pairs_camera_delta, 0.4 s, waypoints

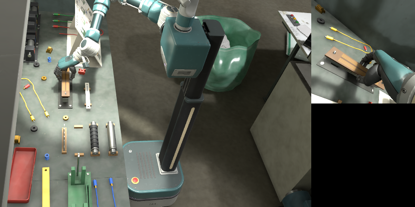R -451 -128 1836, -21 67 71, -96 -2 -26, 35, tips 15 20 124, 24 70 126, 7 70 126, -10 40 66, -22 40 59. Base. Camera 1389, 18 -68 -72

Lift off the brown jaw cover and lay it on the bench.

position x=+2 y=-3 z=-2 rotation rx=+0.0 ry=+0.0 rz=-0.1 grip=-19 thumb thumb_x=+4 thumb_y=+38 thumb_z=-13 index index_x=-3 index_y=-21 index_z=-7 middle middle_x=-1 middle_y=-18 middle_z=-7 ring ring_x=+0 ring_y=+0 ring_z=-5 little little_x=+1 little_y=+0 little_z=-4 | base forward=+0 left=+0 turn_left=+0.0
